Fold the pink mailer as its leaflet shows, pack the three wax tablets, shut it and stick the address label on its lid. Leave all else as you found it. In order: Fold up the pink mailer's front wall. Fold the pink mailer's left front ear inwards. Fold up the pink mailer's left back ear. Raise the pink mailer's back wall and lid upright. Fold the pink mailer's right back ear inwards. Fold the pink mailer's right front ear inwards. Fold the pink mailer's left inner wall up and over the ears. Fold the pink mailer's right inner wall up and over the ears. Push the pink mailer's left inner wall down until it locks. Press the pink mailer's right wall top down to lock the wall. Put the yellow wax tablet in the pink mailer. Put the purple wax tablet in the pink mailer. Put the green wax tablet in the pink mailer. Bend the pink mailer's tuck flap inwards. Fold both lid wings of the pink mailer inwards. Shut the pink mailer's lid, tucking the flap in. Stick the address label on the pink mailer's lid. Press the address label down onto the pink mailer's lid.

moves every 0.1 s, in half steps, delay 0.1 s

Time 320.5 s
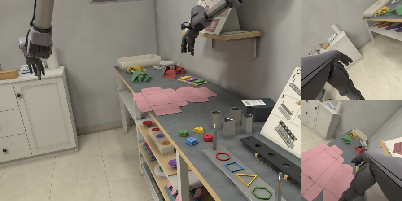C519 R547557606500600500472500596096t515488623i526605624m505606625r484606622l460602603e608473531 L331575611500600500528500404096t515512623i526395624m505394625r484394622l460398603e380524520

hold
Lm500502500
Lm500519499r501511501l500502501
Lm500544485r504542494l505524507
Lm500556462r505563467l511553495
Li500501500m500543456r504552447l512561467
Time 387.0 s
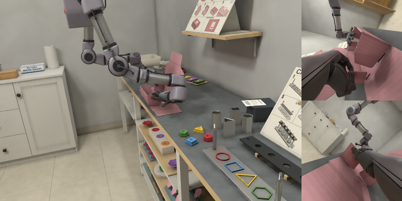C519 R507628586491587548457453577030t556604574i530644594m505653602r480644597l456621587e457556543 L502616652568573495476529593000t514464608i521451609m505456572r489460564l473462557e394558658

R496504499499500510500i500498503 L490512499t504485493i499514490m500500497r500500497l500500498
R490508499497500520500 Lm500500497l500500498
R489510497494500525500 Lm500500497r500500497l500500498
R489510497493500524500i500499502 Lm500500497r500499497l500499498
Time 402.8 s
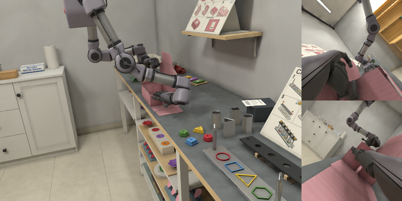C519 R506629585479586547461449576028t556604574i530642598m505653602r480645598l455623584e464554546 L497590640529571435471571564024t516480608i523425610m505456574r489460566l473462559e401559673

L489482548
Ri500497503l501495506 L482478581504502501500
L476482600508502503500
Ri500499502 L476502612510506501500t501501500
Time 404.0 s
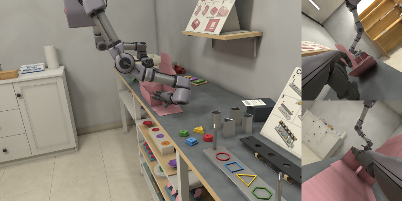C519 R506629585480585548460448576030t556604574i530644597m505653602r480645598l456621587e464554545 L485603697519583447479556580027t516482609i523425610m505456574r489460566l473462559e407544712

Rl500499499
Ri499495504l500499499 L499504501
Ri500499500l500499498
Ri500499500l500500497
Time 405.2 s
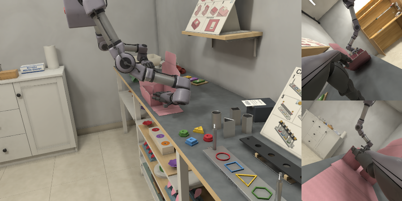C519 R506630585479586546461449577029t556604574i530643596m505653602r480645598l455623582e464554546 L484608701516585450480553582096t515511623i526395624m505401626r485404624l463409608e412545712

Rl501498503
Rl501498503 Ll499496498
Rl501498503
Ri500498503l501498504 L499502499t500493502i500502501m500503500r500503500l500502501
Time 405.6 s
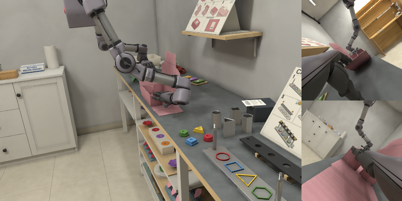C519 R506629585479586547461449577029t556604574i530644596m505653602r480645598l455623583e464554546 L484608701516585449480553582096t515512623i526395625m505394625r484394622l460398603e412545712

R496508499 L500506494t500489502i499506501m500507500r501506500l501505503
R496510499i500497504 L500510492500498500500t500486501i499509501m500510500r501509500l502507504
R496514499 L500512492499498499500t500488500i499510500m500511500r501510499l502508504
L499512490t500491499i499510499m500511500r501511499l502508503
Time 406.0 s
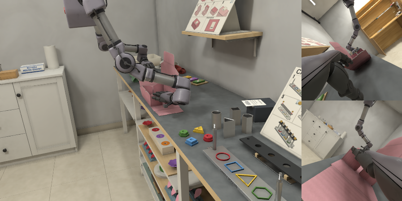C519 R506629585480586547461449576030t556604574i531645595m505653602r480645598l455624583e464554546 L485610700517585450479553582083t515500625i525403626m505402625r485401622l462404606e412545711

L500510492t500496500i499510500m500511500r501510500l502509503
Ri499495506 L500510492501498499500t500495500i500505500m500505500r501506500
Rl501496505 L500510492t500495500i500505500m500505500r501506500l501503500
Ri499494507 L499512490t500496500i500501500m500499500r500505500l500501499
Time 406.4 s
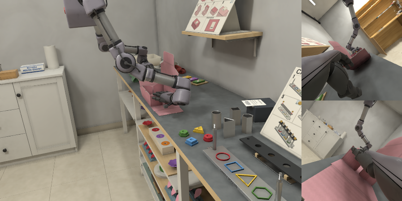C519 R506630585480586548461448576030t556604574i531645595m505653602r480645598l455624583e465553546 L485612698518585450479553582065t515493624i524413626m505413625r486412622l464417611e413546709

Rl501495505 L500512492499500499500t501489500i500505500m500502500l500499499
Rl501495506 L500512489t500499500i500502500m500502500l499495498
Rl501495506 L501514482t500496500i500503500l499497498
L504516473t500504500i500501500m500502500l499497498
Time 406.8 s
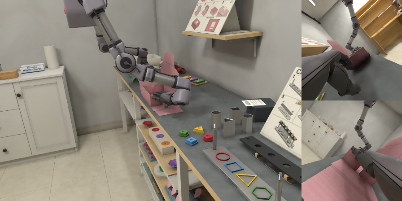C519 R506629585480585548461448576030t556604574i530645595m505653602r480645598l456622585e465553546 L485614695519584449479554582055t515486624i524417625m505415625r486417622l465419611e413548707

Ri499494507 L507516467t500503500l499498498
Rl501496504 L509512466m500501500
L506504469
Ri499494507l501496504 L504494470497498497500
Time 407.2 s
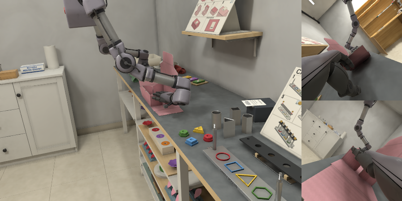C519 R506629585480586548461448576030t556604574i530644596m505653602r480645598l456621586e465554546 L487617688519584449479554582057t515489624i524418625m505417625r486417622l465418610e414550703

Rl501497503 L506476466489494489500
Ri499493507 L506464458480490480500
Rl501497503 L504462456477486477500i500499500
Ri499493508 L503468455477484477500
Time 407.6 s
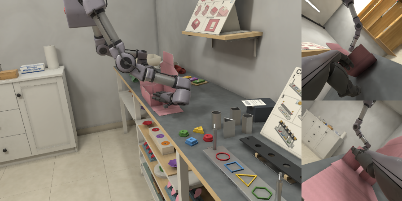C519 R506630585479585548461448576029t556604574i530644596m505653602r480645598l456620587e465553546 L489612680529577443481563575057t515489624i524418625m505417625r486417622l464417609e410551701

Ri499493507 L504474453480484477500
R496512499 L504480453482484479500
L506484455484484482500
Ri499493507 L504490456487482482500
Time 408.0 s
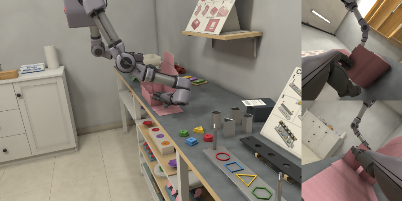C519 R506630585479585548461448576029t556604574i530642598m505653602r480645598l456620587e465553546 L491606670548562438484576563057t515489624i524417625m505417625r486417622l464417609e402552698

Ri499493508l501498503 L504494456490482482500
L504496453490480482500
Rl501498502 L506500449492478480500
Ri499494506l500499501 L504504456493480484500
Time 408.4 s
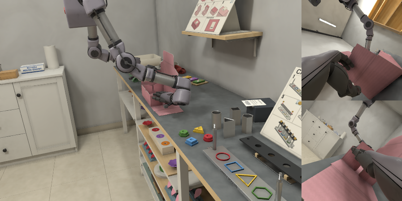C519 R506629585479585548461448576029t556604574i530642598m505653602r480645598l456621587e465553546 L493604661564551442486582556057t515489624i524418625m505417625r486417622l464417609e397554691

Ri499494506l500500501 L501504473497488492500
Rl500501500
Ri499494507
hold
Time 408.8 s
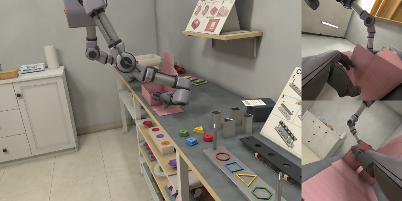C519 R506629585479585548461448576029t556604574i530642598m505653602r480645598l455624583e465553546 L494604656571546446487584553057t515489624i524418625m505417625r486417622l464417609e395556685

Rl501495505
Ri499495506l501495506
Rl501495506 L500502497
Rl501498502 L501506482504496499500i500498500
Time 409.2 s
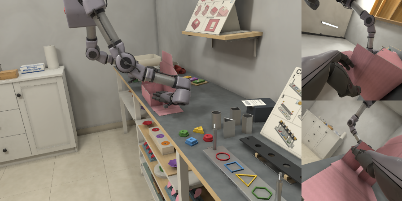C519 R506629585480585548460448576029t556604574i530643597m505653602r480645598l456622586e465553545 L494604656570546446487584553057t515489624i524418625m505417625r486417622l464417609e395556685

Ri499495506l501499501 L506514463510494499500
Ri499495505 L510522459516496501500
Ri499494506l501498501 L513528465521498504500
Rl501498501 L508528475528500508500i500498500
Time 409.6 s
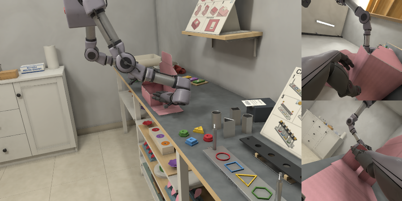C519 R506629585480585548460448576029t556604574i530643597m505653602r480645598l456622585e465553545 L496608650572550451485579559057t515489624i524417625m505417625r486417622l464417609e394557680

Rl501498501 L506526480534500509500
Rl501498500 L501520487534500509500
L500516492531498508500i500501500
Rl501496502 L500512492530498507500
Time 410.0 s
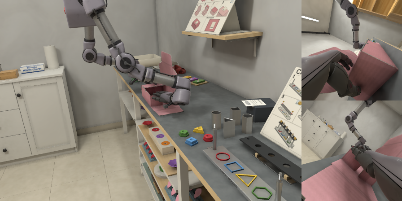C519 R506630585480586548461448576029t556604574i530643597m505653602r480645598l456622586e465554545 L497613647568564464481563575058t515489624i524415625m505417625r486417622l464417609e393558672

Rl501498500 L501512490527500507500i500502501
Rl500499500 L500510494518500504500i500503501
Rl500501499
Rl500501500 Li500504500
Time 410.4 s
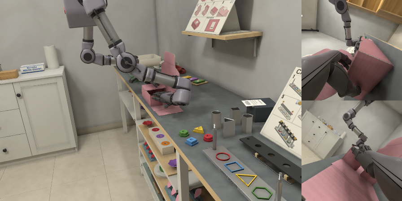C519 R506630585479586547461448577030t556604574i530644595m505653602r480645598l456620585e465553546 L497615646566571475478550584058t515489624i524415626m505417625r486417622l464417609e391558664

Ri499494508 Li500504500
Li500505500
Ri499492509 L500504500501500501500t500498500i500499500m500502500r500502500l501503500
Ri499490512l500499502 L501506501508500500500t500495500m500505500r500505500l501506500
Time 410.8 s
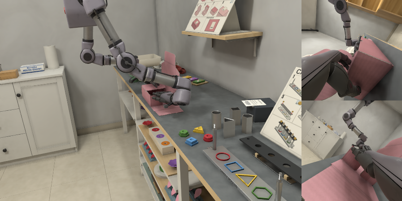C519 R506630585478586547462448576031t556604574i531646593m505653602r480645598l456621584e466553546 L497615646566571475478550584058t515489624i524415626m505417625r486417622l464417609e391558664

Ri499490511 L503508503516498501500i500498500
Ri499491510 L504510504518498501500t500496500m500505500r500505500l501506500
Ri499490511l501499502 L504510504520498500500t500496500i500499500m500501500r500505500l501506500
Rl501499503 L501510504523498500500t500496500r500505500l501505500
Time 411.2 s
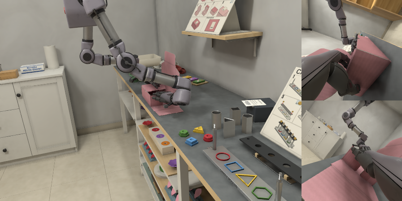C519 R506630585478585547461448576030t556604574i530644596m505653602r480645598l456622585e466553546 L498616647566573483477541588053t515485624i524412626m505421625r486422622l466424609e391558661

L499510504523496500500t500496500r500505500l501505500
L497508503523496500500t500496500r500505500l501505500
Ri499491509l501498502 L497508503524498499500t500496500m500501500r500505500l501505500
Rl501498503 L496508504520498497500t500496500r500505500l501505500
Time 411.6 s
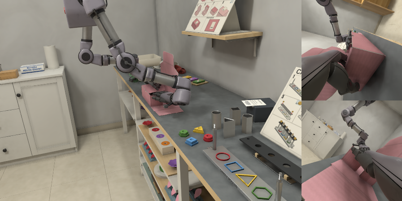C519 R506629585479585548461448576029t556604574i530644597m505653602r480645598l456623584e465553546 L498618648566575496476526593049t515480624i524411626m505420625r487429622l467431609e391557654

L496508507516498496500t500496500r500505500l501505500
L496506507514498497500t500496500r500501500l501505500
Ri499493508l501499502 L497506506514500497500t500496500l501504500
Rl501498503 L497508506513500499500t500496500r500500499l501504500
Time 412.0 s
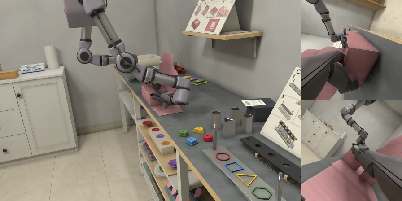C519 R506629584480585548461448576028t556604574i530642598m505653602r480645598l455624584e465553546 L498619649568573505475516595045t515475625i524411626m505420625r487430622l469437609e390556649

Ri499493507l501497504 L497508506508500500500t500496500l501504500
Ri499492508 L496510504507500501500t500496500l501504500
L496510504507500501500t500496500r500501500l501505500
Rl501496504 Lt500496500r500500501l500501500
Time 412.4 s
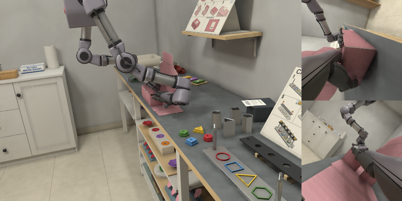C519 R506629584480585548461448576028t556604574i530642598m505653602r480645598l455623584e465553546 L498620650569572510475510596040t515471625i524411626m505420625r487429621l469441609e390556646

Ri499494506l501497503 Lr500500501l500499500
Rl501497503 Lt500496500r500501500l500499500
Ri499494507 Lr500501499
Ri499493507l501498502 Lt499496500m500501500
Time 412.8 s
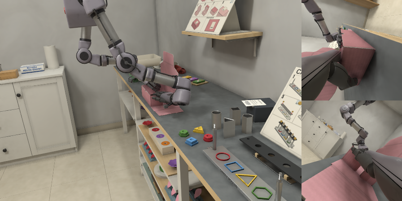C519 R506630585479585548461448576029t556604574i530642597m505653602r480645598l456621586e465553546 L498620650569572511475509597036t516466625i524411626m505420625r487428622l469439610e390556645

Ri499494507 Lt499500500r500497500l500498500
Lt501490496i500506500m500504499r499493500l496482500
Rl501498502 Lt503478491i499513500m500507499r499494500
Lt504471486i499517499m500511498
Li499513499r500500499l499496499
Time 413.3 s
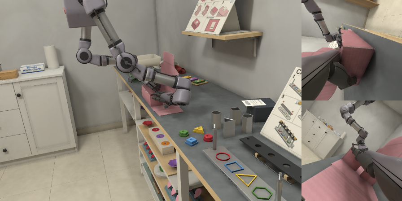C519 R506630585479585547461448576030t556604574i530644596m505653602r480645598l456620586e465553546 L498620651569572511475508597029t515462623i524416626m505421625r486422622l466426610e390556646

Lt504476489i499510498m500511497r500504499
Ri499492509 Lt504477490i500506499m500509498
Li500505499m500509498r500503500l500502500
Lt503478489m500508498r500503500
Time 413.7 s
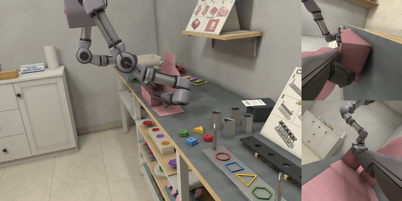C519 R506630585479585548461448576029t556604574i530644596m505653602r480645598l456620587e465553546 L498621651568572512475508596008t515453621i523429624m505430624r487425621l465422609e390556646

Rl501499502 Lt503479490i500506499r500503500l500502500
Ri499492508 Lt503478490m500507498r500503500l500502500
Lt504478489i500505499m500508498r500503500l500502500
Ri499492508l501499502 L499500496t504476489i500506499m500509498r500503500l500502500
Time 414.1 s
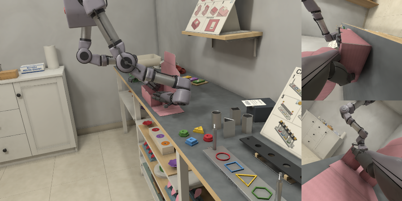C519 R506629585479585548461448576029t556604574i530643597m505653602r480645598l456621586e465553546 L498621652568573512475508596005t515452622i522432624m505432624r487428621l466424609e390556646

Rl501499502 L499500499t504476488r500503500l500502500
Rl501500501 L497498500i500507498m500510497r500503500l500502500
Rl501499502 L499498501499500499500l500502500
Rl501499502 Lm500511496r500504499l500502500
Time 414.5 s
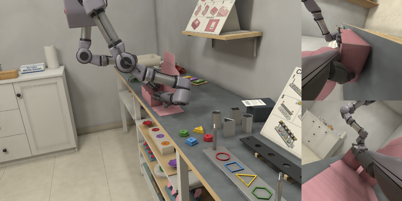C519 R506629585480585548461448576028t556604574i530642598m505653602r480645598l455624584e465553546 L497621652568573512475508596004t515450622i522432624m505431625r487429621l466427609e390556646

Ri499494506l501497504 Lt504480490i500506498m500510496
Lt505478488i499508498m500511496l500502500
Ri499495506l501496505
Ri500497504 Lt504477488m500512496
Rl501496505
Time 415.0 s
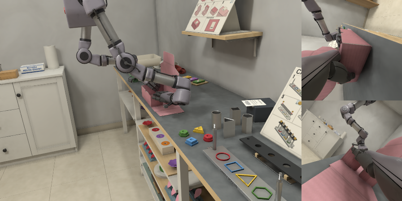C519 R506629585480585548461448576028t556604574i530641599m505653602r480645598l455624584e465553546 L497621652568572512475508596004t515451622i522432624m505431625r487430621l467428609e390556647

Rl501497503
Rl501497503
hold
hold
Lt503483492i500506498m500509497r500503499l500501500
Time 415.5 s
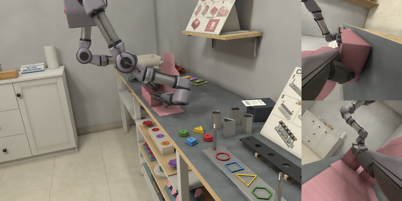C519 R506629585479585548461448576029t556604574i530644596m505653602r480645598l456621586e465553546 L497621652568572512475508596004t515451622i522432624m505431625r487430621l467428609e390556647

Lt501494498i500502500m500503499r500501500
Lt500501500i500499500m500499500r500499500l500499500
L499498499497500497500
Ri499493507 L500500494496500499500
L500500492496500499500t500498499i500501500m500501500l500501500
